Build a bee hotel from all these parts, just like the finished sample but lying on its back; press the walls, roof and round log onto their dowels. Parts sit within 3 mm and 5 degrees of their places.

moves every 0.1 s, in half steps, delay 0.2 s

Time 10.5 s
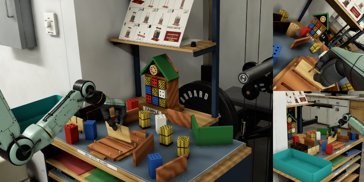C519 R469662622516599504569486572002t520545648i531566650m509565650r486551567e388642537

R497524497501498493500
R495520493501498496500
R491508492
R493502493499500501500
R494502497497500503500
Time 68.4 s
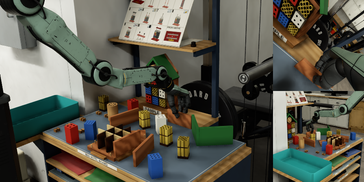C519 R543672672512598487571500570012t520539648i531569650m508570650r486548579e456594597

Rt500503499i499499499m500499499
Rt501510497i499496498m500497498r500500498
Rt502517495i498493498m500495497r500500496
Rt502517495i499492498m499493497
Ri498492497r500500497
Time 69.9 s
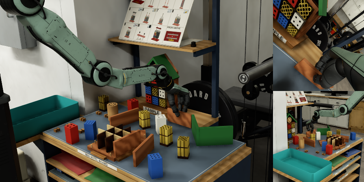C519 R543668672513598488571500570007t520541648i530567650m508567650r486550568e456595597

R473424488499486501500
R454446479499476501500
R438462473499470501500
R419472467500462500500
R402482459499452501500
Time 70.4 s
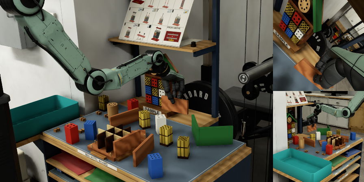C519 R535651669514598489562500579007t520541648i530567650m508567650r486552568e450600591

R396490453497448503500
R396496453499448501500
R395500455500448503500
R393502454499448504500
R393502454497446503500
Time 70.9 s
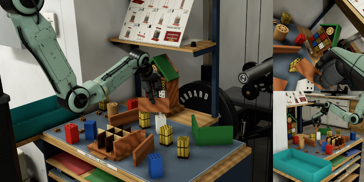C519 R508647657519598497520499598007t520541648i530567650m508567650r486552568e435612576

R393500454497446503500
R393500454499446504500
R393502454499446504500
R395502455497448503500
R396502456497448503500
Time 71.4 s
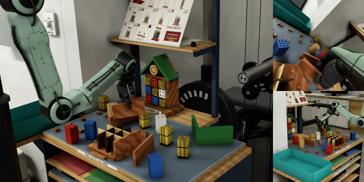C519 R478647645518598506469500595007t520541648i530567650m508567650r486552568e421617563

R405504459499452504500
R416508464499458504500
R441512476497470503500
R467512486497482503500
R484508494
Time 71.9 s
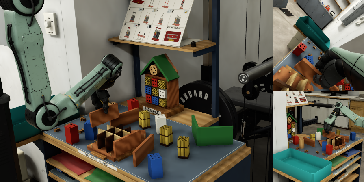C519 R453648634514598512432501573007t520541648i530567650m508567650r486552568e410618554

hold
hold
hold
R501502501503498506500
R501506501506498508500
R501520501
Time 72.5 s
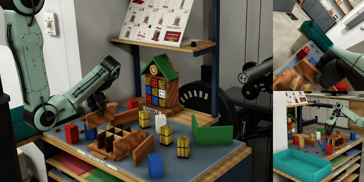C519 R450649633512599512428500569007t520541648i530567650m508567650r486552568e409618553

R501536499501500501500
R503542497
R505542494
R504538496
R503532497
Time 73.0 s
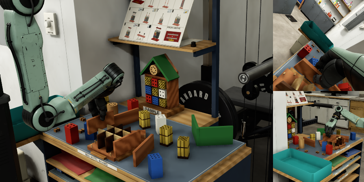C519 R450656633508599515427495569007t520541648i530567650m508567650r486552568e408618552

R501524499
R500520500
R500518500
R499516499
R501510499
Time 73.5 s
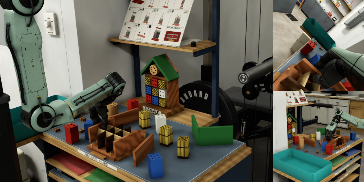C519 R451665632508599515427496569007t520541648i530567650m508567650r486552568e407618551

hold
R500500500
hold
Rt503520494i499490496m499490495
R500506500t505532487i497484493m498484491r500499500
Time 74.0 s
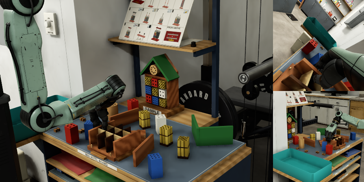C519 R451667632508599515427495569007t520541648i530567650m508567650r486552568e407618551

R500512500t505537483i496481491m498481489
R500516500t505538482i496480491m499480489
R501522499
R500528497r500501500
R501532499t505538482m500481490
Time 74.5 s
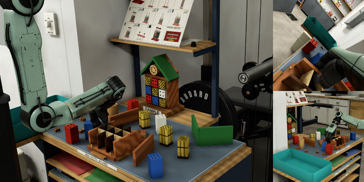C519 R451668632508598516427495569006t520542648i530567650m508567649r486551568e407618551

R501532499
R501528499
R500516497
R500506497
R500504497
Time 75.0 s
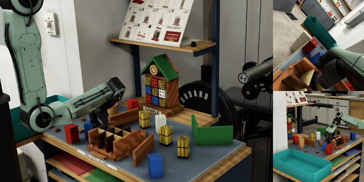C519 R451669633509598516428495569005t520542648i533566650m512566649r486552568e407618551

hold
hold
R500504497t502520493i496490496m497490496
R500502497t501500500i500499500m500499500
Rt500499500i500501500m500501500
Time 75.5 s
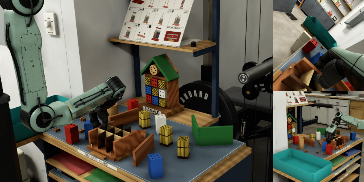C519 R451669633508598515428495569006t520542648i533566650m512567649r486552568e407618551

R500500497
R500498497t500500499i500500499m500500499
Rt500499499i500500499m500500499
R500496500t500496500i500504500m501504499r500500501
R500492500t500492500i499510499m500510499r500498505
R501480501t500491501i498512500m498512500r500499506
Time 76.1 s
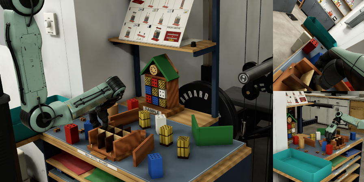C519 R451668632508598515427496569011t520540648i534569650m512569650r486552568e406618551

R503468508t499495501i498508500m498508501r500499506
R519458539497504503500t499499501i498503501m497502501r500499506
R534458572493506505500i499500500r500498505
R548476598490508505500m498499500r500498504
R554496612490510507500i500499500
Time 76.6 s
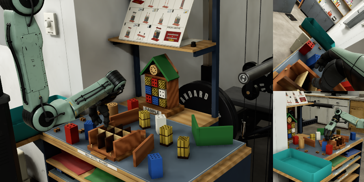C519 R453661636508599514429496570031t520531649i531581650m510581650r486550576e410618554

R554506612492512506500
R551510607493512505500
R547512597493510505500
R542514587494508503500
R534518569497506503500
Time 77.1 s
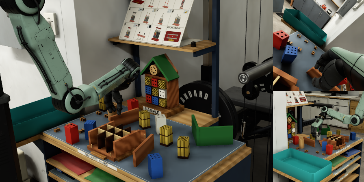C519 R466660665503600504435499576030t519532649i531580650m508580650r486548579e432612579

R522518544499506501500
R511512521
R503506506
R501502499
hold
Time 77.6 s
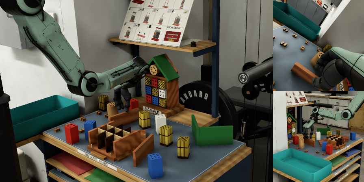C519 R474664681500600499440501580030t519532649i531580650m508580650r486548579e442603594

hold
hold
R500524500t500503500i500498500m500498500
R500544500t500506500i500495500m500495500
R500538500i500495500
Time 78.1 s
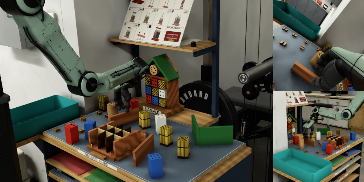C519 R474664681501600500440501580030t519532649i531580650m508580650r486548579e442603594

R500520500t500505500i500495500m500495500
R499508499t500505500i500495500m500495500
R499502499t500505500i500495500m500495500
Rt500505500i500494500m500495500
Rt500505500i500494500m500495500
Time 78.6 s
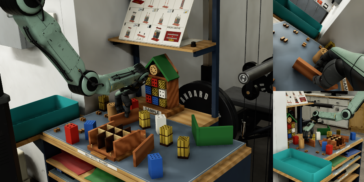C519 R474672681501600500440501580015t520539649i531573650m508573650r486548579e443602594

Rt500502500i500499500m500499500
Rt501508497i499497498m500498498r500500499
Rt501516494i498494497m499495497r500500496
Rt502519493i498491497m499492496
Ri498491497r500500496
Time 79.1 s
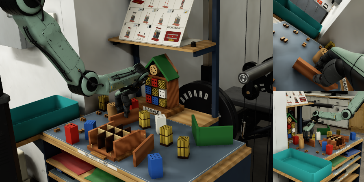C519 R474672681501600500440501580009t520542649i531569650m508570650r486548579e442602594

Rm500491496r500500497
R500496500r500500497
R500484500r500501497
R500468497500502500500
R502448486500512500500r500501497
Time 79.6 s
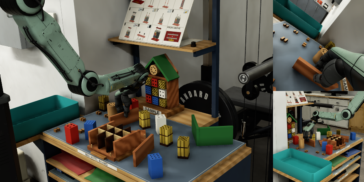C519 R474672681501600500440501580007t519544648i530569650m508570650r486548573e442603594

R503432476500520500500
R503430467500528500500r500501497
R507438457500536500500
R509444451499542501500
R509458443499550501500r500502499
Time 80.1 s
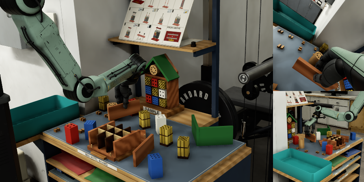C519 R475657676501600500452500588007t519544648i530569650m509570650r486550569e438607587

R510476433500558500500
R511488426500564500500
R511494423499566501500
R511498423499566501500
R512500424499566499500
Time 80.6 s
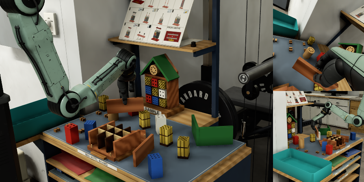C519 R478647659501600501501499600007t519544648i530569650m509570650r486552567e425615570

R511502429499562499500
R510506433499558499500
R508510447499546499500
R506512467499530499500
R504510484499516499500
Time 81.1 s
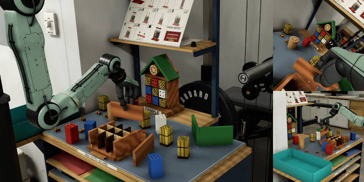C519 R481647639500600501558500581007t519544648i530569650m509570650r486552567e410618554

R501504496
R501500499
hold
hold
R499512499
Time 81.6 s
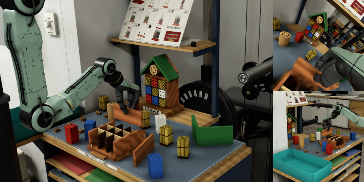C519 R481649634500600500569500572007t519544648i530569650m509570650r486552567e406618551

R498534496503500497500
R495546493504500496500
R494548492
R494542495
R496536496
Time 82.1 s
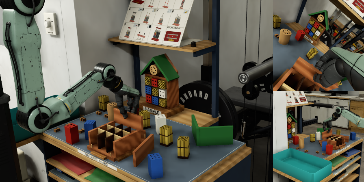C519 R481655633502600502569498572007t519544648i530569650m509570650r486552567e404618548

R497528497
R499520499
R499518499
R500518500
R501516499
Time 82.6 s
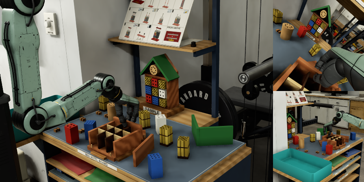C519 R480664633502600502569497572007t520544648i530569650m509569650r486552567e401618546

hold
hold
R500500500
R500506500t503526490i498486495m498487494r500499501
R500512500t505537482i497480491m498482490
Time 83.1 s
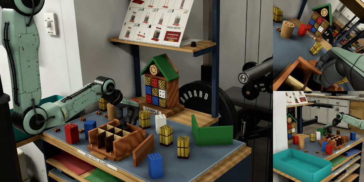C519 R480667633502600502569497572007t520544648i530569650m509569650r486552567e401618545

R500516500t505538482m498481490
R501522499r500500499
R500528500t505538481i495481492
R499534499499500501500t505539481
hold
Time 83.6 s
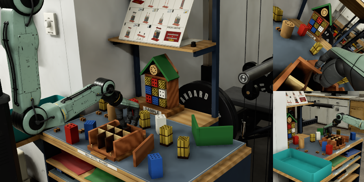C519 R480669633503600503569496572005t520544648i532568649m503568649r486551567e401618545

R500530497
R500518497
R500508497
R500506497
R500506497
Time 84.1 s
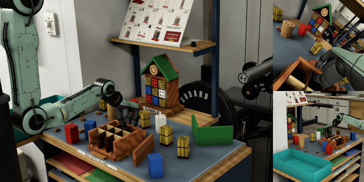C519 R480669633503600503569496572006t519544648i532568649m503568648r486551567e401618545

hold
hold
Rt502521492i497490496m503491496
R500504497t500501500i500499500m500499500
R500502497t500499500i500501500m499500500
Rm498500500
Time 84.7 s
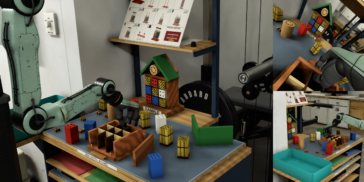C519 R480668633502600503569496572006t519543648i532568650m504568649r486551567e401618545

R499500499t500500499i500500499m499500499
R499498499t500499499i500501499m500501499
Rt500495500i500505500m500504500r500500501
R501494499t500491500i500509500m501510500r500498506
R501484499i499510500m504512500
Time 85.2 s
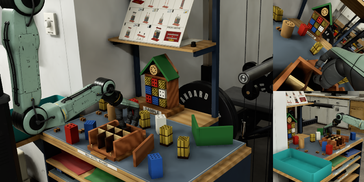C519 R480668633502600502569497572011t520541648i532571650m502571649r486551567e401618545

R507472498t500495500i499505500m504507500r500499506
R525458490m503501501r500499507
R547450481t500499501m502498501
R570460472r500499504
R583478465
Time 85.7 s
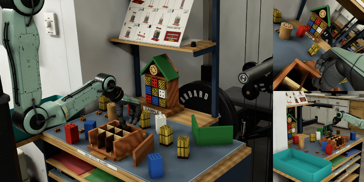C519 R483662631502600502569497572030t520532648i531580650m507582649r486549575e402618546

R583488465r500500501
R574490470
R553492478
R530496485
R512498492
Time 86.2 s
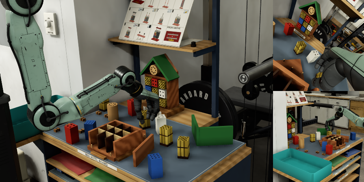C519 R504656623502600503569497572030t519532649i531580650m508580650r486548580e412618555

hold
hold
hold
hold
B493500503
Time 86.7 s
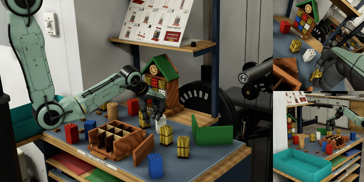C519 R508655621502600502569497572030t519532649i531580650m508580650r486548580e415618556

B482500508
B470500513
B459499518
B452499522
R499498499 B448499522
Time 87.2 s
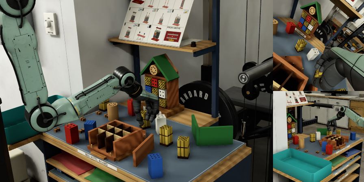C519 R498655618502600502567497574030t519532649i531580650m508580650r486548580e409618551

B448499522
B451499521
B457499519
B466500515
B478500509
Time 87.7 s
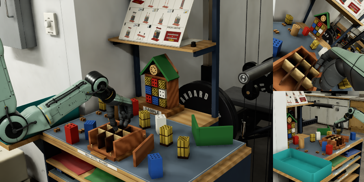C519 R471655606502600502560497580030t519532649i531580650m508580650r486548580e388618532

B491500505
hold
hold
hold
hold
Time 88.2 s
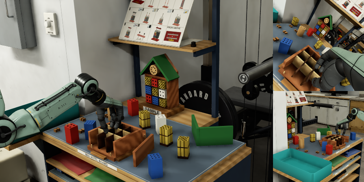C519 R464655603502600502558497581030t519532649i531580650m508580650r486548580e381618525

R507500495500510500500
R518504495500522500500
R532506494500538500500
R545508490499552501500
R552508485499562501500
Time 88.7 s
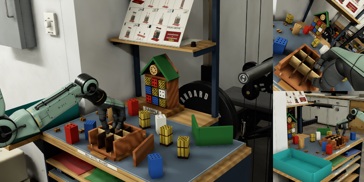C519 R467656602502600502568497573030t519532649i531580650m508580650r486548580e381618525

R556510483500568500500
R558510488499568499500
R556510486497568500500
R557510485499568501500
R557510485500568500500
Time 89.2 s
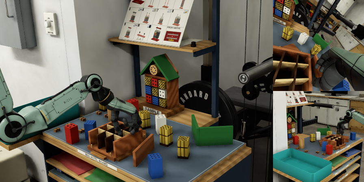C519 R482658598501600501598499521030t519532649i531580650m508580650r486548580e387617531

R555514485499564499500
R548518487497556500500
R534516490499540501500
R520512494500524500500
R508508497499512499500
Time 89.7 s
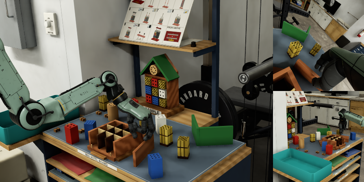C519 R496662594500600501593500463030t519532649i531580650m508580650r486548580e401612544

hold
hold
hold
R500524500t500503500m500498500
R500546500t500506500i500496501m500495500
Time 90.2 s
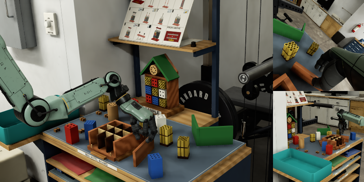C519 R498664594500600500590500456030t519532649i531580650m508580650r486548580e404611546

R500538500m500495500
R500520500t500505500i500495500m500494500
R500508500t500505500i500494500m500494500
Rt500505500i500493500m500494500
Rt500505500i500494500m500494500
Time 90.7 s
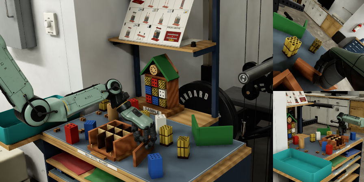C519 R498672594500600500590500456018t520538649i531576650m508574650r486548580e404611546

Rt500505500i500493500m500494500
Rt500500499i500493499m500500499
Rt500508497i499496498m500497497r500500499
Rt501516494i498495497m500494496r500500497
Rt502522493i498494497m500491496r500500496
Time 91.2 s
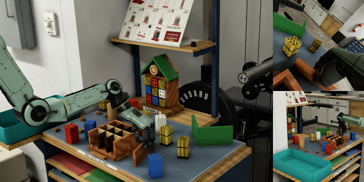C519 R498672594500600500590500456010t519540650i532567651m508569650r486548580e404611546

Ri498492497
Rt502519494r500500497
R500496500t502518494i498491497r500500497
R499484501r500500497
R497466500500498500500r500501497
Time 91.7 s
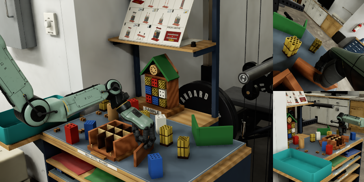C519 R498672594500600500590500456007t519543648i531568650m509569650r486548575e404611546

R490436502500492500500r500501497
R480414504499486501500
R462410506499472501500r500501497
R445420509500458500500
R431448513500448500500
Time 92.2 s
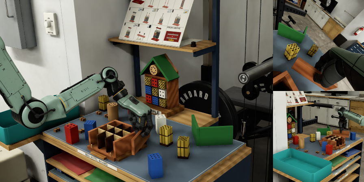C519 R495656594500600500593500464007t519543648i531568650m509569650r486549570e402612545

R421476515499440501500r500502499
R419494515500436503500
R417500516501436501500
R417500516501436501500
R419500515500436503500
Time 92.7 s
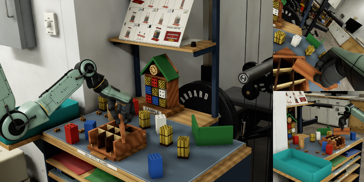C519 R472646599501600500597499523007t519543648i531568650m509569650r486552568e385617531

R423504513501440501500
R431510513501446501500
R448512509501460501500
R468512506501476501500
R486508503500488503500
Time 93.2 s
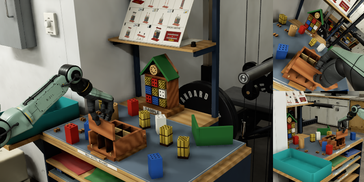C519 R454647602501600500575499566007t519543648i531568650m509569650r486552568e376618522

hold
R500500500
hold
R499500499501500499500
R499504499504502496500
